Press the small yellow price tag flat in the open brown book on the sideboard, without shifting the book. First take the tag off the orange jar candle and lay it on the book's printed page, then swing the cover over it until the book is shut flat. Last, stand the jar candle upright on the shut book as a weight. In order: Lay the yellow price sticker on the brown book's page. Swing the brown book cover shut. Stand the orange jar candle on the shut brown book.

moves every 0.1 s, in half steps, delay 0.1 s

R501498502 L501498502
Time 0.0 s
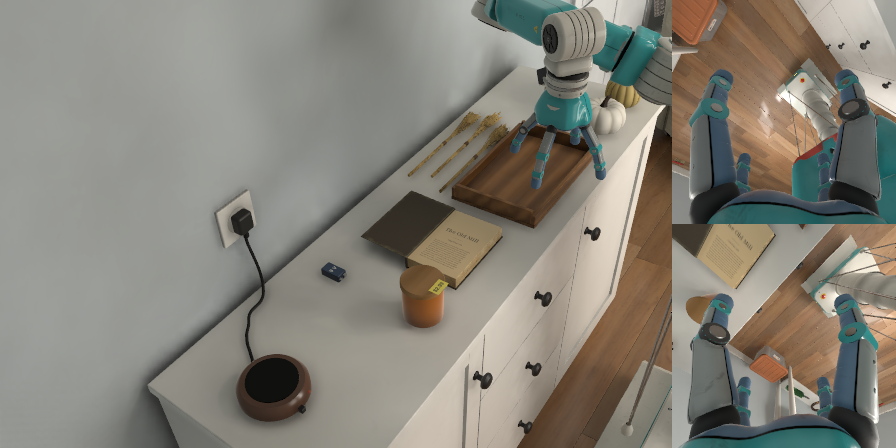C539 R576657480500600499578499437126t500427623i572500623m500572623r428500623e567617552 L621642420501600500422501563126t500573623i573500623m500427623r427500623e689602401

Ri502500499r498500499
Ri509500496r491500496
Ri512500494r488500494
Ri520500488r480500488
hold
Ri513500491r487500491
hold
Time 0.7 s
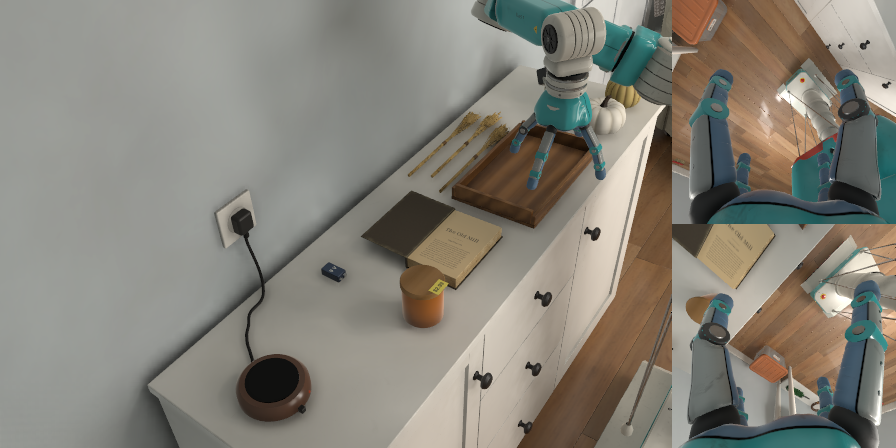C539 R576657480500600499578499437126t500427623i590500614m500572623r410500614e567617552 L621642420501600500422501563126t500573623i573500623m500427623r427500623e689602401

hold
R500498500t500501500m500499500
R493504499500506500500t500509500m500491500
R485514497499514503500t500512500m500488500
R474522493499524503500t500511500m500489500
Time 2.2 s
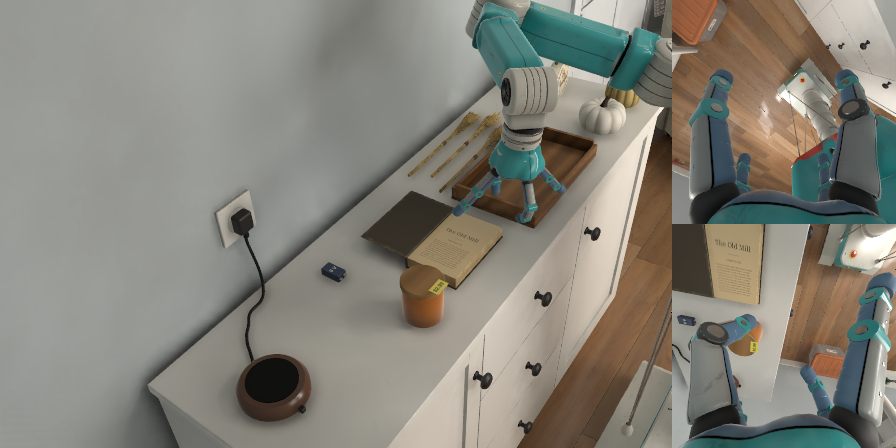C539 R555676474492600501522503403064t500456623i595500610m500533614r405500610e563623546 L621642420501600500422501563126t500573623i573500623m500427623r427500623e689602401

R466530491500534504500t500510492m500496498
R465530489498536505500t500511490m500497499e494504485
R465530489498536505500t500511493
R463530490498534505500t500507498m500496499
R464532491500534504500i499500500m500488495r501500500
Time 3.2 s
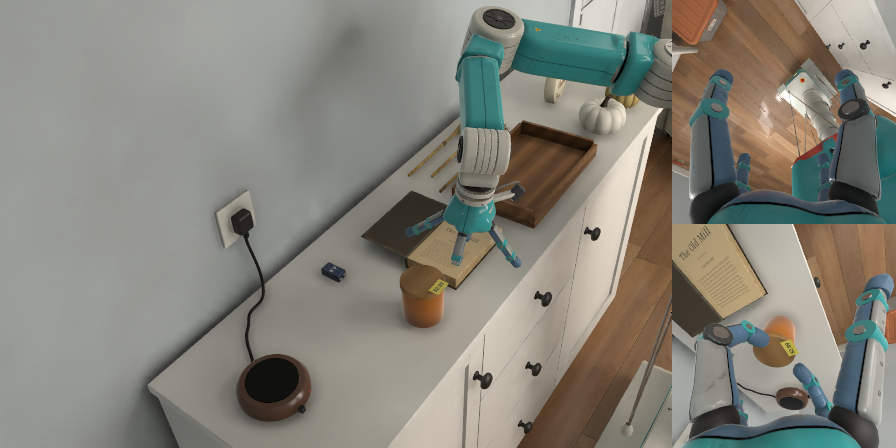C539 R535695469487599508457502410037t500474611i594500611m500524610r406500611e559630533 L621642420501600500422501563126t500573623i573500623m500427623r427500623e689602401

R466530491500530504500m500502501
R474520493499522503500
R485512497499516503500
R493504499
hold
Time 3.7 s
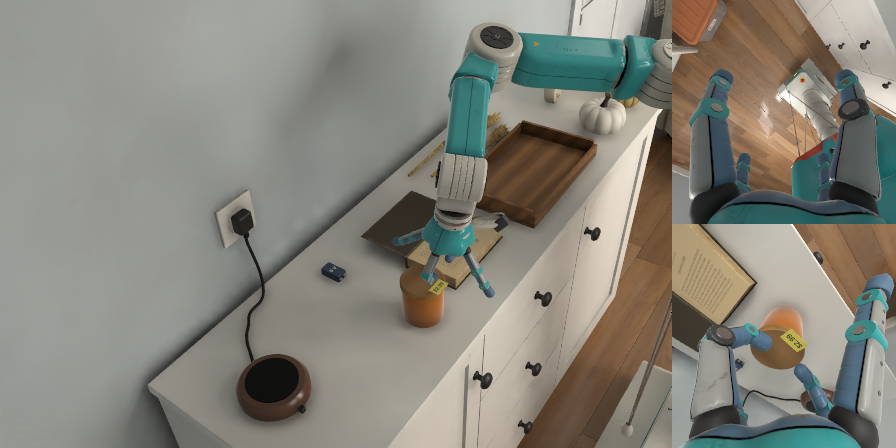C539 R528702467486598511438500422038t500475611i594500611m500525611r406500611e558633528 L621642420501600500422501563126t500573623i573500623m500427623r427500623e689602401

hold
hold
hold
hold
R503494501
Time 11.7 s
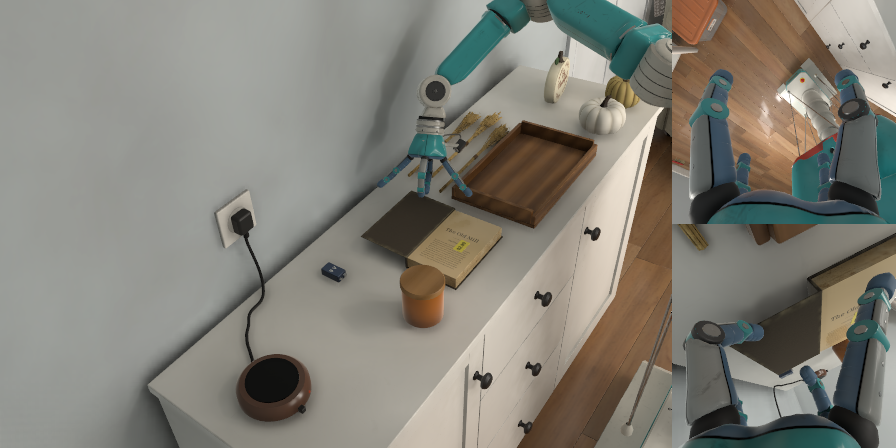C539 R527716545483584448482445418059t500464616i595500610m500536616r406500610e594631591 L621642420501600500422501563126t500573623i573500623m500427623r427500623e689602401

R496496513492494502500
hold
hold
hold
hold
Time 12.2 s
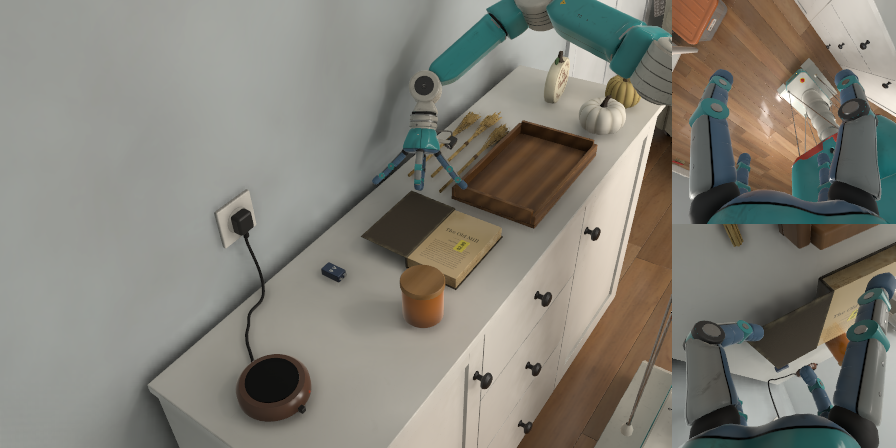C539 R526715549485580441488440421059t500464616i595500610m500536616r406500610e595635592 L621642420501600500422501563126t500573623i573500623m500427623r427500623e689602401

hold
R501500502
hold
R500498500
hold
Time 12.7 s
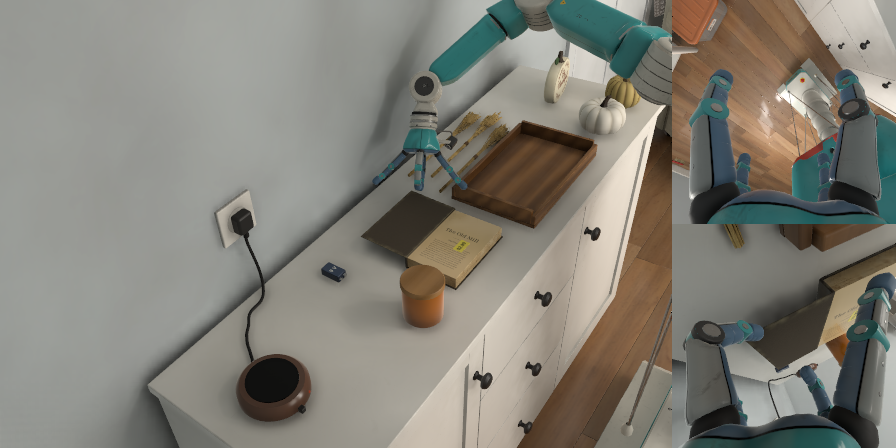C539 R526716549485580441488440421059t500464616i595500610m500536616r406500610e595635592 L621642420501600500422501563126t500573623i573500623m500427623r427500623e689602401

hold
R510514497504498500500
R516530492507498501500
R514532484508498503500
R508524476505498502500e478490484
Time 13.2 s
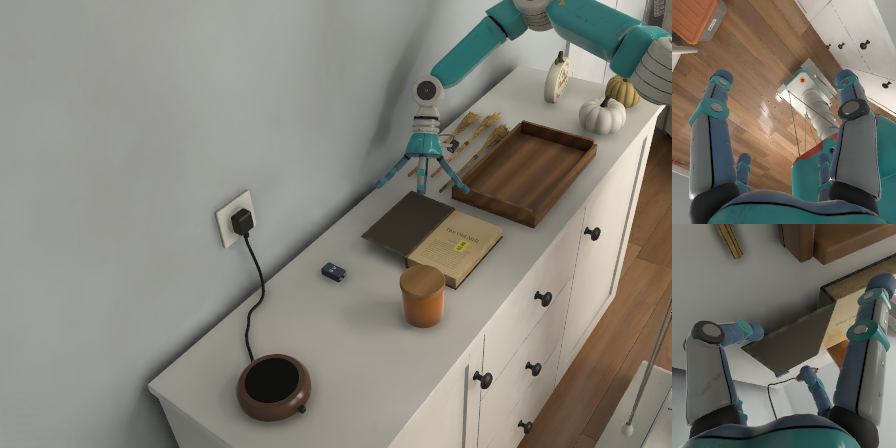C539 R528720548486582444489443419059t500464616i595500610m500536616r406500610e593635591 L621642420501600500422501563126t500573623i573500623m500427623r427500623e689602401

R501512470e474486480
R495502469502500499500t500502498i502500498m500498498r498500498
R493486479503500501500t500504499i501500499m500495498r499500499
R497474490504500503500t500502499i502500498m500498498r498500498
R502468495511498503500t500503500i502500498m500496499r498500498
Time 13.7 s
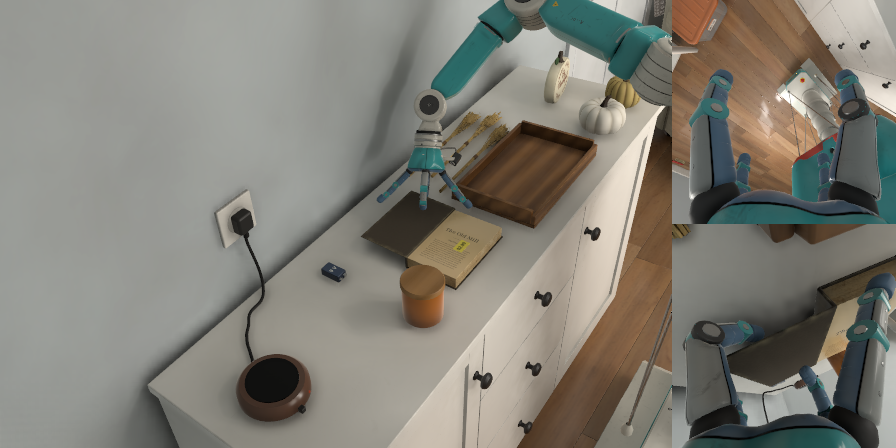C539 R527721541485583447490445417054t500466615i594500611m500533615r406500611e590632588 L621642420501600500422501563126t500573623i573500623m500427623r427500623e689602401

R504466495519496506500t500507498i499500500m500490497r501500500
R509462491526492507500t500514494i498500502m500481492r502500502
R516458487530490505500t500514494i495500504m500480491r505500504
R526456480532490506500t500495501i502500498m500504499r498500498
R532458475534490505500t500492501i504500497
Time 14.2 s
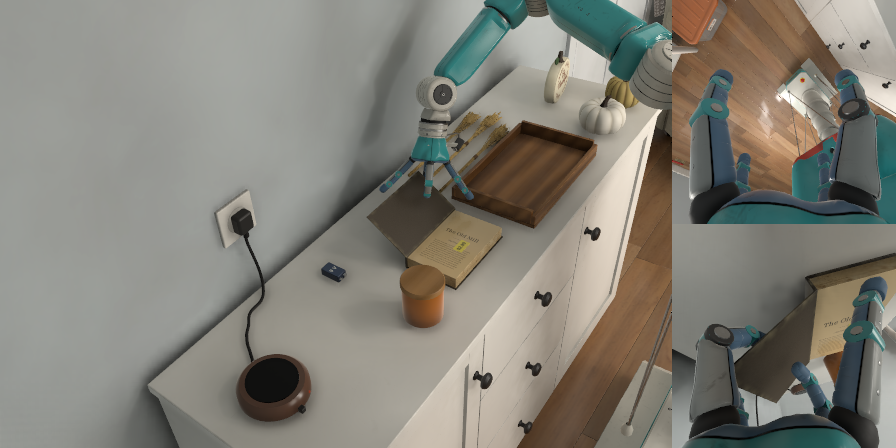C539 R530712538484592464498463407023t500479610i590500614m500515607r410500614e592623587 L621642420501600500422501563126t500573623i573500623m500427623r427500623e689602401

R536462470534490505500t500491502i505500495r495500495
R539470466533490503500t500497499i505500496r495500496
R535482471530492502500t500500499
R531492473529494503500t500502499
R531502473528492501500
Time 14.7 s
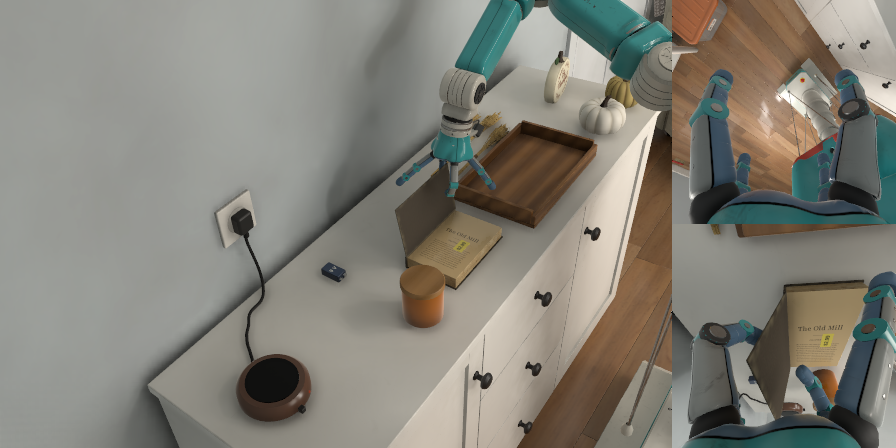C539 R539705530483598492507493400046t500469612i596500608m500528611r404500609e590619584 L621642420501600500422501563126t500573623i573500623m500427623r427500623e689602401

R535510473530492501500
R539518471531492504500
R543524469534490505500
R539532471536490504500
R532534475533492503500
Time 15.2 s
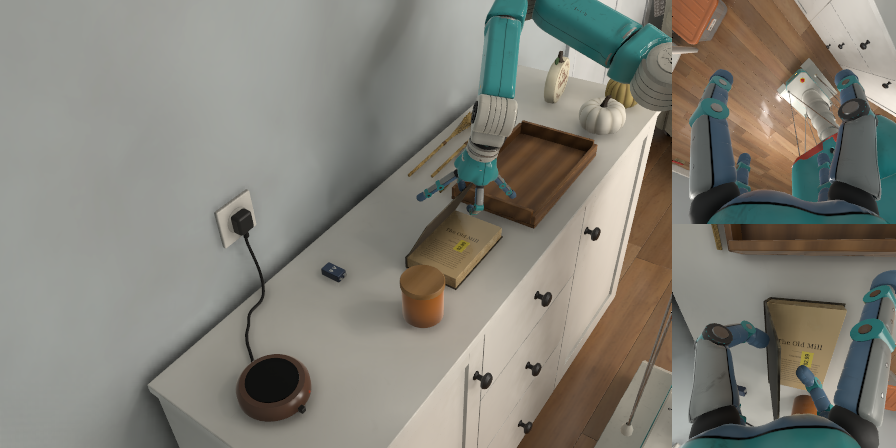C539 R549710522479596519515522404044t500471611i597500608m500528611r404500609e576625573 L621642420501600500422501563126t500573623i573500623m500427623r427500623e689602401

R521530480529494503500
R515524486523494502500
R509518491519496502500
R508516494517496502500
R509512491514496502500
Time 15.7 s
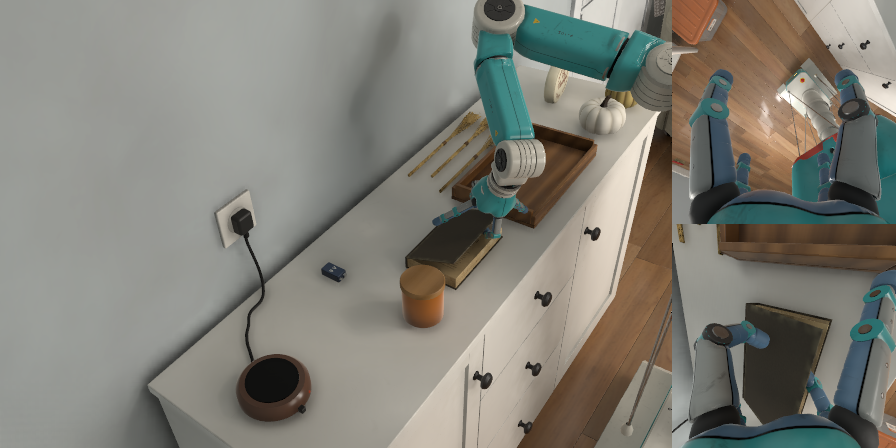C539 R553717518476589538519543412044t500471611i597500608m500529611r404500609e566633561 L621642420501600500422501563126t500573623i573500623m500427623r427500623e689602401

R514510488513498503500e480512461
R524504485e485510467
R531496482
R528488485
R521480489
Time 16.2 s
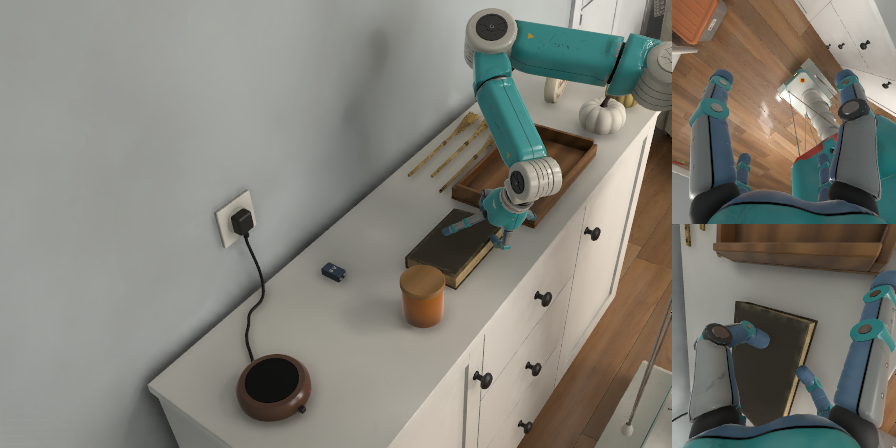C539 R559719514474585546519551416044t500471611i597500608m500529611r404500609e561637552 L621642420501600500422501563126t500573623i573500623m500427623r427500623e689602401

R512484494
hold
hold
hold
R489488488496498497500t500496503m500508506
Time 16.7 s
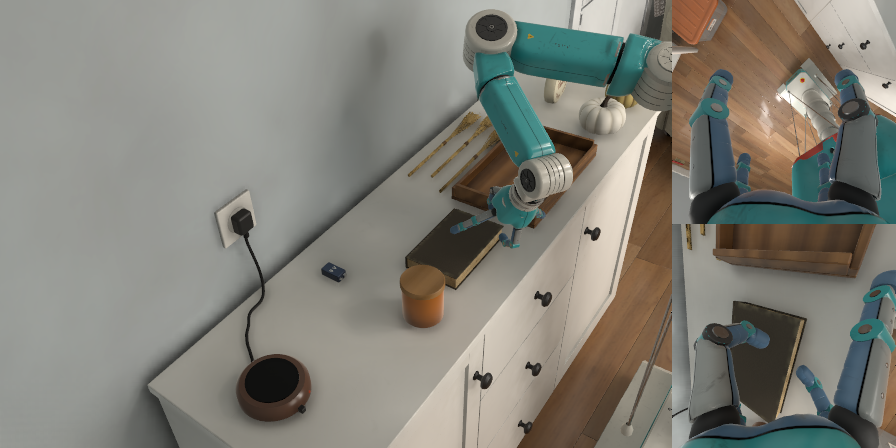C539 R561717513474585545519551416044t500471611i597500608m500529611r404500609e561636552 L621642420501600500422501563126t500573623i573500623m500427623r427500623e689602401

R476476474492498493500t500490509m500516512
R460464458486498491500t500476511m500523511
R448454448484496490500t500476508m500521506
R442452440482494487500m500514502
R438456435479496486500
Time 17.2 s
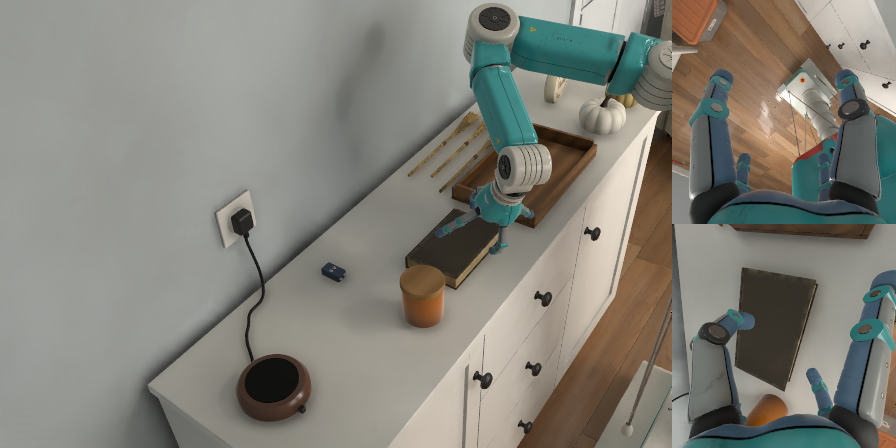C539 R550707501481592534526538411094t500446623i597500608m500553623r404500609e562633551 L621642420501600500422501563126t500573623i573500623m500427623r427500623e689602401

R436464432477496487500t500498500
R432476429477494487500t500499500
R431486427477494487500
R431490427477496485500e488512455
R436492432477496487500e488514450
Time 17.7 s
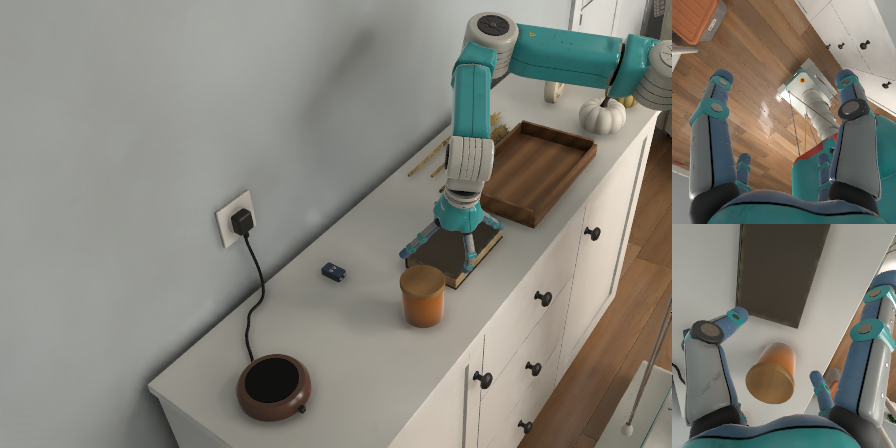C539 R533702483492599515533517407100t500444623i597500608m500556623r404500609e560634544 L621642420501600500422501563126t500573623i573500623m500427623r427500623e689602401

R441492438478496489500e490514451
R455494456485496492500
R469494471491498496500
R486494485495500498500
hold
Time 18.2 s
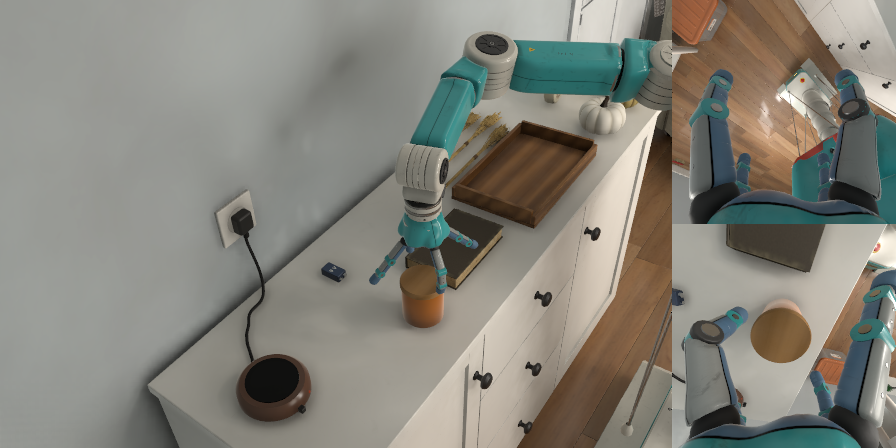C539 R521701469501600501536501407100t500443623i597500608m500556623r404500609e557638531 L621642420501600500422501563126t500573623i573500623m500427623r427500623e689602401

hold
hold
R497518504
R496538505498500501500t500505500m500496500
R497550504t500506500m500495500
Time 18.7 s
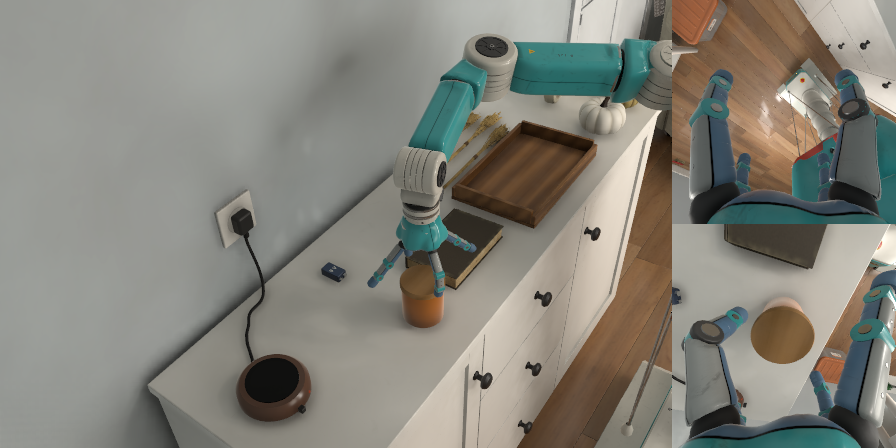C539 R520705469500600500536500407099t500444623i597500608m500556623r404500609e557640531 L621642420501600500422501563126t500573623i573500623m500427623r427500623e689602401

R501554502
R501548502m500496500
R501536502
R501518502t500501500
Rt500504500i499500501m500490500
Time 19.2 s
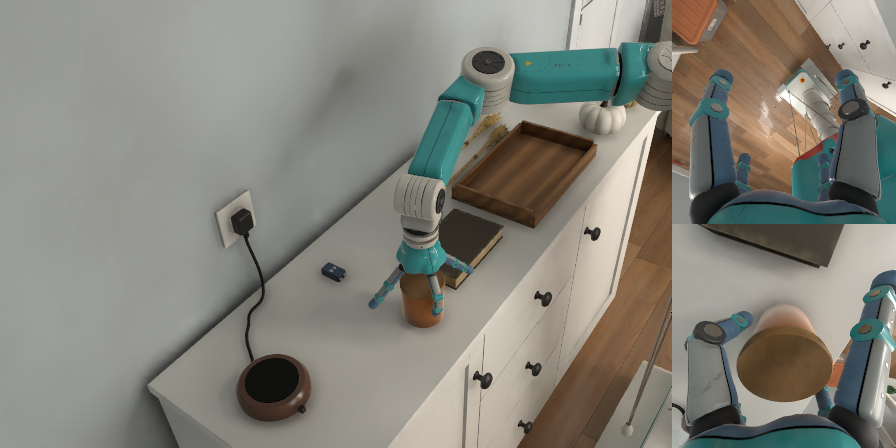C539 R520717470500600500536500407088t500449623i597500608m500550623r404500609e557645530 L621642420501600500422501563126t500573623i573500623m500427623r427500623e689602401

Rt500501500i499500500m500499500
Rt500504500m500491500
Rt500515498i498500502m500479496r503500502
Rt500505500i502500498m500495498r500500499
Rt500505497m500501500r499500499
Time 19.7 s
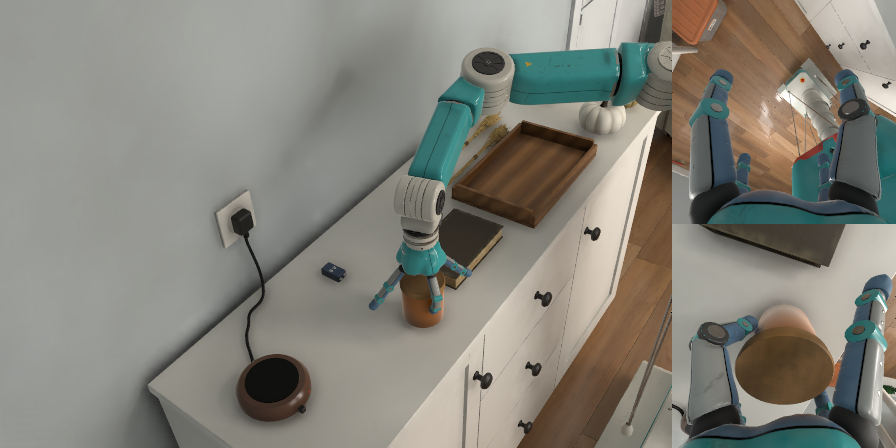C539 R520717470500600500536500407071t500456623i593500612m500540623r406500610e557645530 L621642420501600500422501563126t500573623i573500623m500427623r427500623e689602401

Rt500510499i502500498m500487498r499500500
Rt500522495i499500501m500470491r502500502
Rt500529492i497500503m500458482r505500504
Ri495500504r507500506
Rt500529491i495500504m500460480r506500504
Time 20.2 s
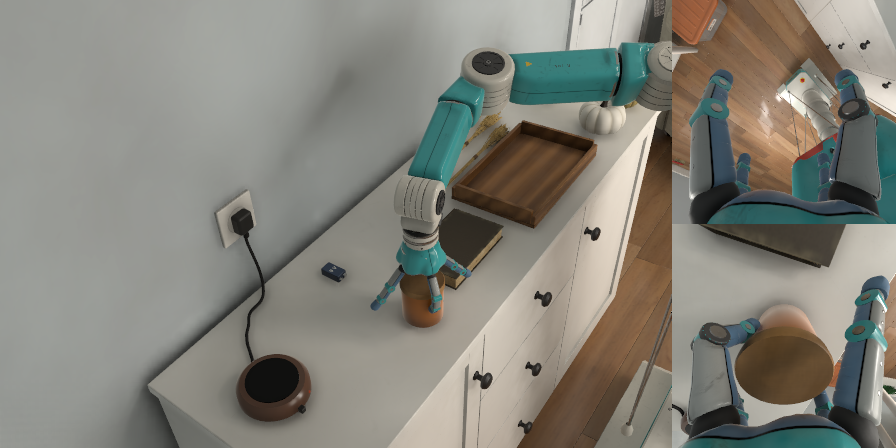C539 R520717470500600500536500407068t500459622i591500613m500540623r410500614e557645530 L621642420501600500422501563126t500573623i573500623m500427623r427500623e689602401

Ri495500503r504500503
Ri496500503r503500502
Rr504500503
Ri496500502r503500502
Ri498500501
Rr500500499
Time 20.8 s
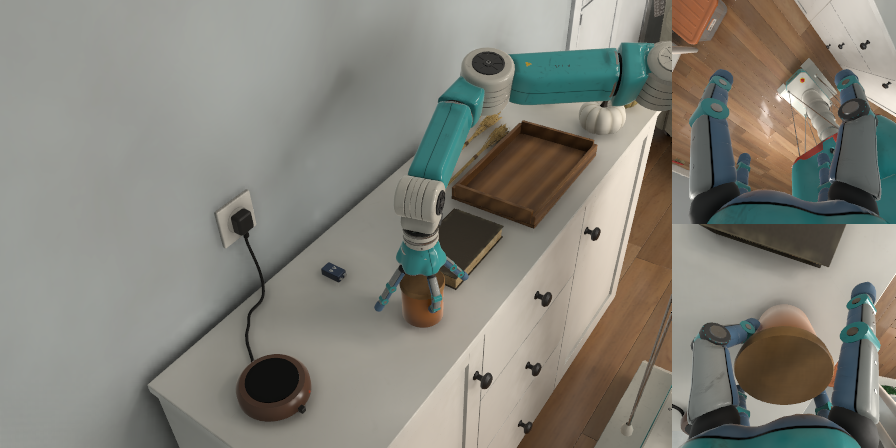C539 R520717470500600500536500407068t500459622i584500618m500539622r416500618e557645530 L621642420501600500422501563126t500573623i573500623m500427623r427500623e689602401

Ri497500501
hold
Ri496500502r497500498
Ri495500502
R501482502
R501462502
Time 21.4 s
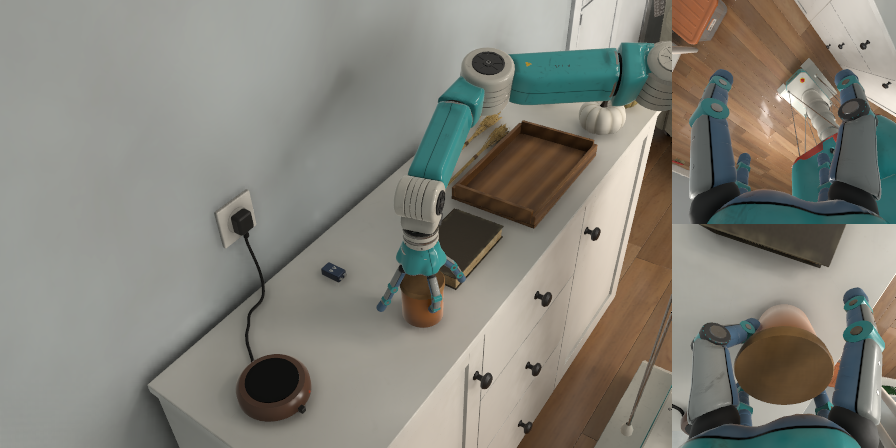C539 R520717470500600500536500407068t500459622i579500620m500539622r419500620e557645530 L621642420501600500422501563126t500573623i573500623m500427623r427500623e689602401

R505442511
R516430528
R529440552
R543468579e521458584
R552492597
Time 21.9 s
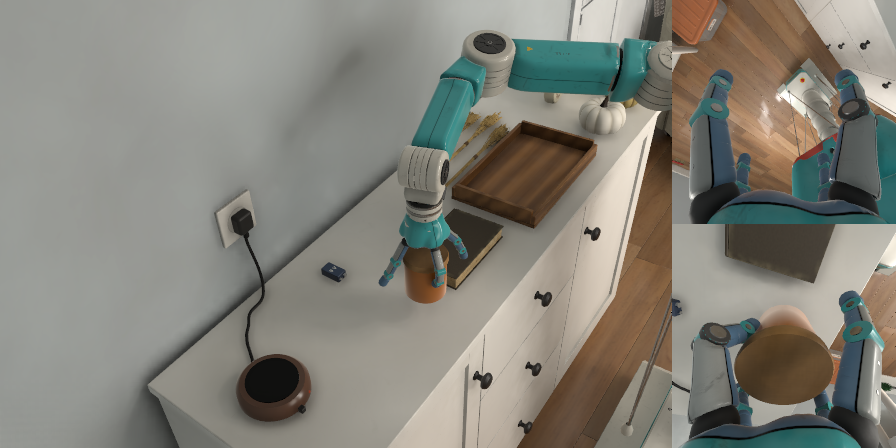C539 R524704478500600500536500407068t500459622i576500621m500539622r418500619e559636544 L621642420501600500422501563126t500573623i573500623m500427623r427500623e689602401

R552496601
R551496600
R552496597
R544504581
R532516558
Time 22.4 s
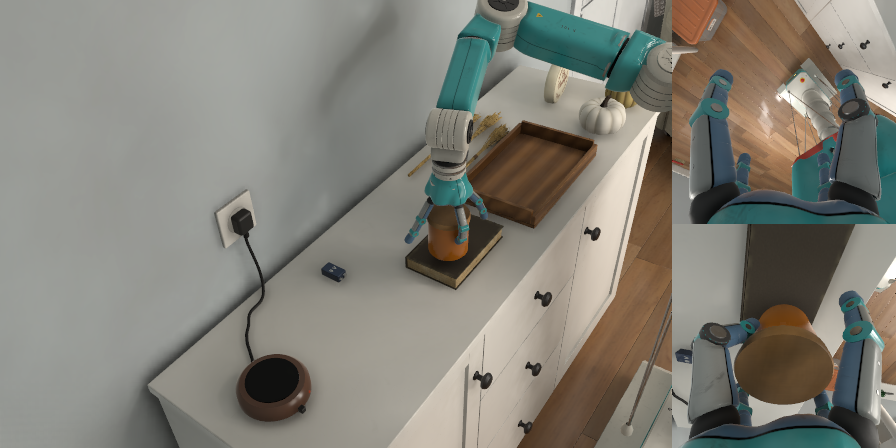C539 R538704504499600499536500407068t500458622i576500621m500539622r418500619e571627567 L621642420501600500422501563126t500573623i573500623m500427623r427500623e689602401

R519522533
R507520514
R502512504
hold
hold
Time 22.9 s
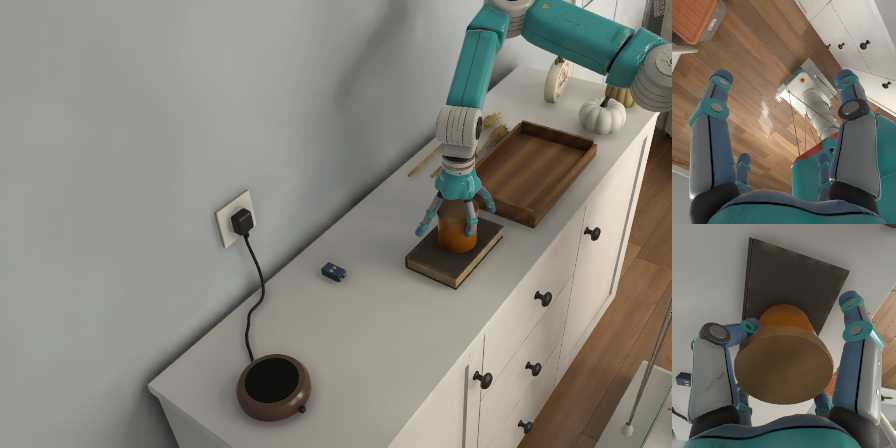C539 R541709510500600500537500407068t500458622i576500621m500539622r418500619e573627570 L621642420501600500422501563126t500573623i573500623m500427623r427500623e689602401

hold
R501500502t500516497m500478494r499500499
Rt500499500m500499500r499500500
Rt500498501m500501501
Rt500497501m500502501r499500499
Rt500497501m500503501
Rt500494500i506500497m500507501r496500497
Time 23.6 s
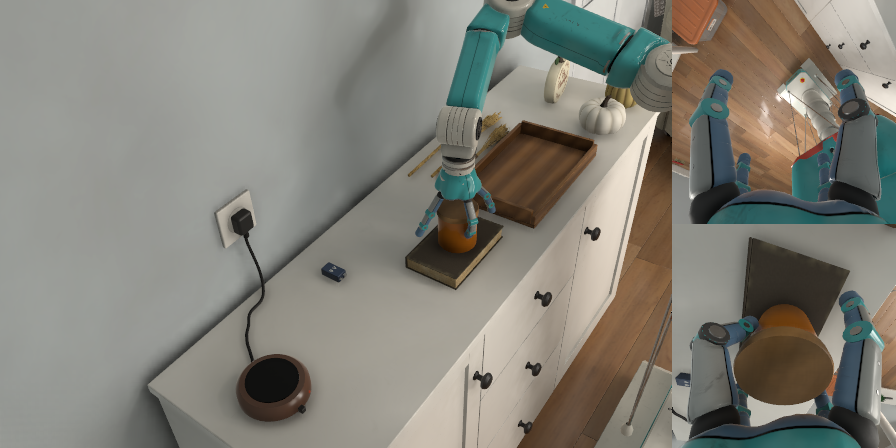C539 R541710510500600500536500407074t500455623i576500621m500542623r418500619e573627570 L621642420501600500422501563126t500573623i573500623m500427623r427500623e689602401

Ri511500494m500508500r491500494
Ri515500491r489500492
Ri513500492r490500493
Rt500499500i510500493
R502490499t500492500i506500495m500508500
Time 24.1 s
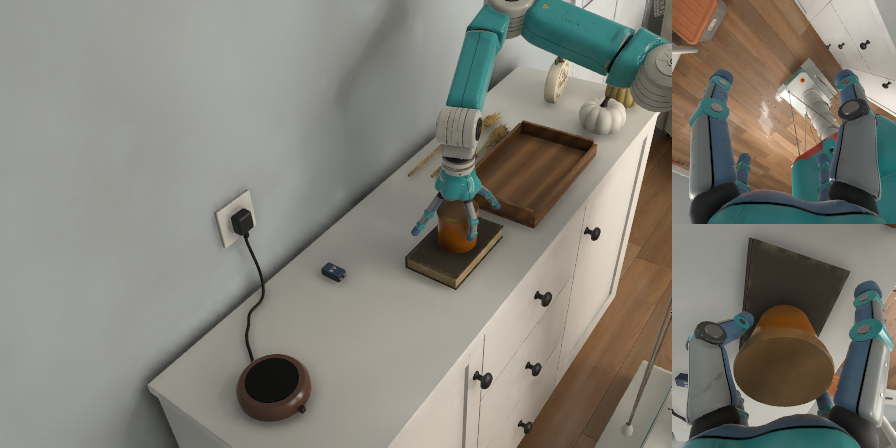C539 R541710510500600500537500407087t500450623i589500614m500550623r409500613e573627570 L621642420501600500422501563126t500573623i573500623m500427623r427500623e689602401

R502474499t500483500i504500497m500516500r497500497
R501458502t500483500m500518500
R501446502
R505434502t500495500
R513420503
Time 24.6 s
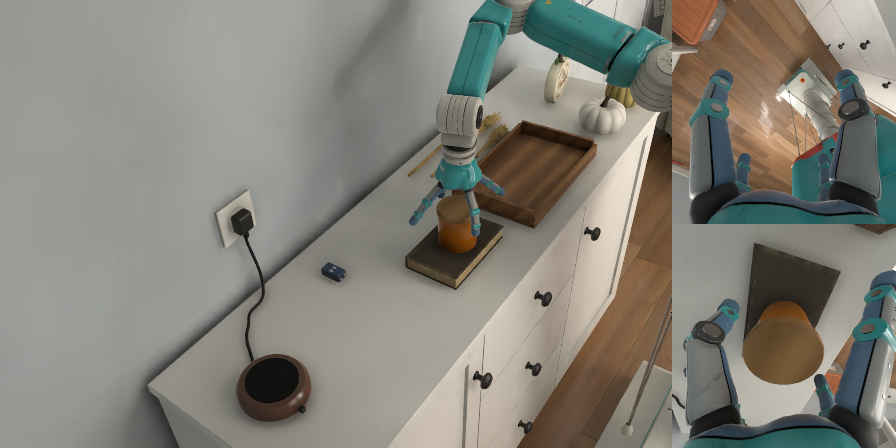C539 R541702510500600500536500407122t500432623i596500608m500567623r405500609e575625571 L621642420501600500422501563126t500573623i573500623m500427623r427500623e689602401

R526418507t500499500
R543430509
R548448509
R538464508
R523480506
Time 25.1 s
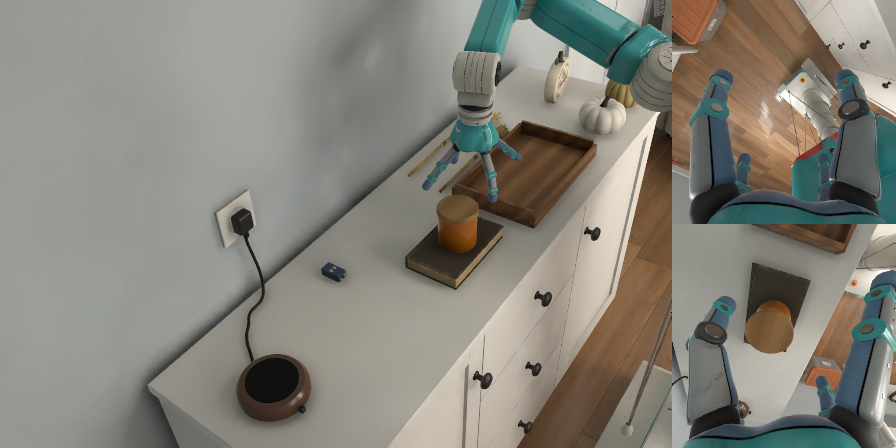C539 R550683512500600499536500407126t500430623i596500608m500569623r404500609e582620578 L621642420501600500422501563126t500573623i573500623m500427623r427500623e689602401

R510490502
hold
hold
hold
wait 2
R501500502
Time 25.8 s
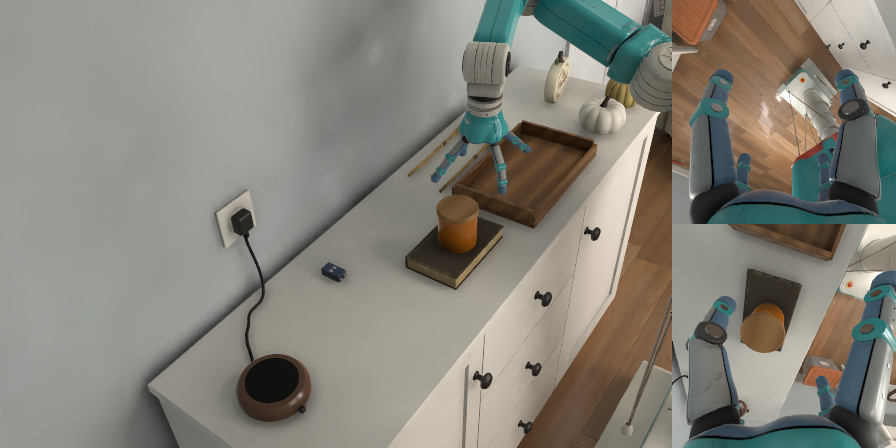C539 R552681512500600499536499407126t500430623i596500608m500569623r404500609e583620578 L621642420501600500422501563126t500573623i573500623m500427623r427500623e689602401

hold
hold
hold
hold
hold
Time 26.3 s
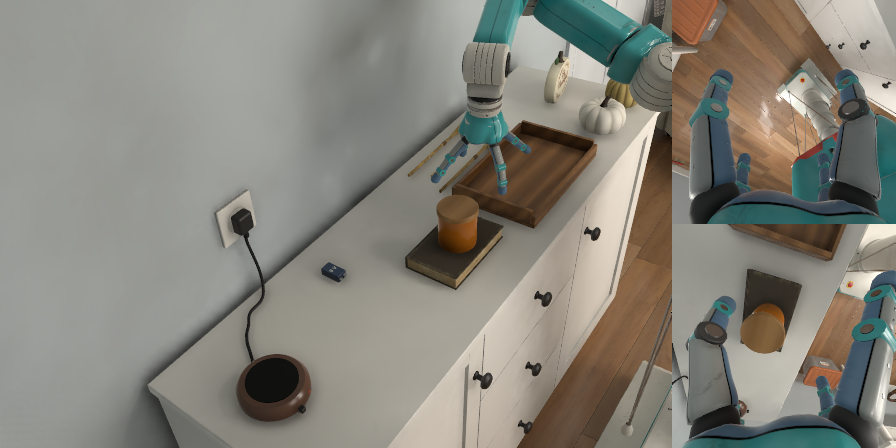C539 R552681512500600499536499407126t500430623i596500608m500569623r404500609e583620578 L621642420501600500422501563126t500573623i573500623m500427623r427500623e689602401

hold
hold
hold
hold
hold
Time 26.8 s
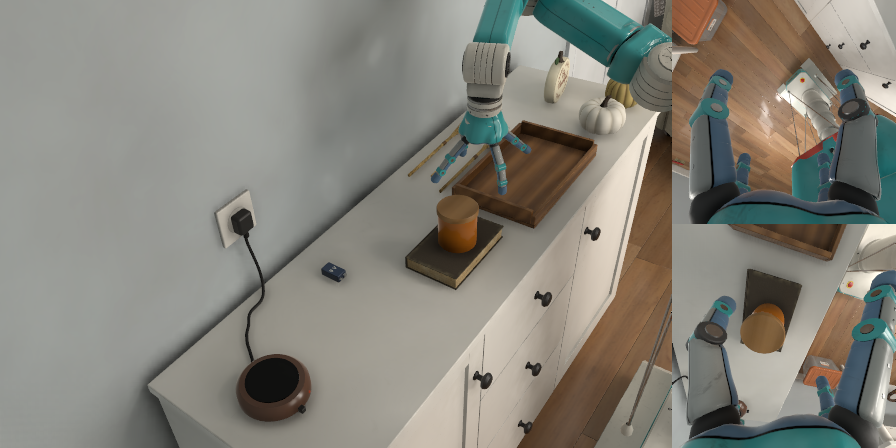C539 R552681512500600499536499407126t500430623i596500608m500569623r404500609e583620578 L621642420501600500422501563126t500573623i573500623m500427623r427500623e689602401

done
